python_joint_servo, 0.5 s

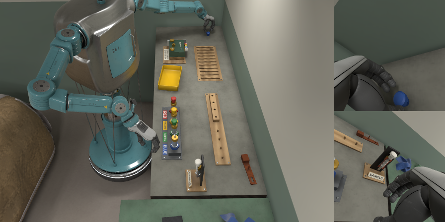R joints 84 71 -95 107 53 -49 51, 509 -361 167, 0 0 -100, 100 0 0, 40, tips 15 19 124, 24 74 125, 6 74 125. L joints -2 59 24 43 44 -43 23, 262 824 45, 0 0 -100, -38 -92 0, 37, tips 15 -20 124, 24 -72 126, 7 -72 125. Torso joints 358. Base. Camera 967 -984 1139, -36 61 -71, 87 50 -1
right.servo_j([1.465, 1.243, -1.655, 1.875, 0.926, -0.862, 0.893])
right.gripper.move(0.040)
right.move_thumb(0.015, 0.019, 0.124)
right.move_index(0.024, 0.074, 0.125)
right.move_middle(0.006, 0.074, 0.125)
left.servo_j([-0.030, 1.034, 0.422, 0.752, 0.768, -0.745, 0.395])
left.gripper.move(0.037)
left.move_thumb(0.015, -0.020, 0.124)
left.move_index(0.024, -0.072, 0.126)
left.move_middle(0.007, -0.072, 0.125)
torso.move(0.358)
base.move(0.000, 0.000, 0.000)

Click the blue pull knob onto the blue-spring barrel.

right.move_thumb(0.015, 0.020, 0.124)
right.move_index(0.023, 0.075, 0.125)
right.move_middle(0.006, 0.075, 0.125)
left.servo_j([0.071, 1.015, 0.362, 0.645, 0.762, -0.697, 0.339])
left.gripper.move(0.021)
left.move_thumb(0.015, -0.026, 0.124)
left.move_index(0.024, -0.060, 0.126)
left.move_middle(0.007, -0.063, 0.125)
